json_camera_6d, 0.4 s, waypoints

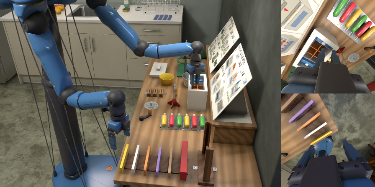R -91 209 1310, 3 85 53, -52 47 -72, 94. L 321 -66 1737, 4 84 53, -95 21 -25, 24. Base. Camera 1063, -3 -85 -53
{"right": {"position": [-0.091, 0.209, 1.310], "rotation": [0.855, 0.250, -0.454, -0.517, 0.468, -0.717], "gripper": 0.094}, "left": {"position": [0.321, -0.066, 1.737], "rotation": [0.323, 0.495, -0.807, -0.946, 0.207, -0.252], "gripper": 0.024}, "base": [0.000, 0.000, 0.000]}

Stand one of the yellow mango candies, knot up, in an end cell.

{"right": {"position": [-0.091, 0.209, 1.310], "rotation": [0.855, 0.250, -0.454, -0.517, 0.468, -0.716], "gripper": 0.094}, "left": {"position": [0.264, -0.052, 1.724], "rotation": [0.907, 0.219, -0.358, -0.420, 0.496, -0.760], "gripper": 0.018}, "base": [0.000, 0.000, 0.000]}
